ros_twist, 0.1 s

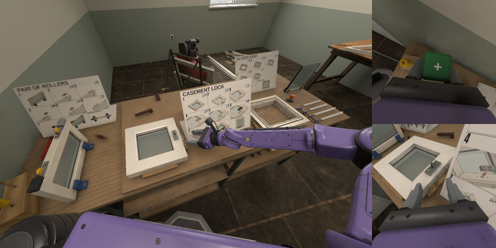R 486 33 973, 27 81 -53, 95 -31 0, 59. L 162 757 1086, -40 40 -83, 71 71 0, 46. Base. Head 8 49. Camera 127 11 1495, 65 9 -76, 14 -99 0

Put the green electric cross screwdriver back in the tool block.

right_twist: {linear: {x: 0.000, y: 0.000, z: 0.000}, angular: {x: 0.00, y: 0.00, z: 0.00}}
right_gripper: {position: 0.059}
left_twist: {linear: {x: 0.001, y: 0.001, z: -0.017}, angular: {x: 0.00, y: 0.00, z: 0.00}}
left_gripper: {position: 0.036}
cmd_vel: {linear: {x: 0.000, y: 0.000}, angular: {z: 0.00}}
head: {pan: 0.00, tilt: 0.00}
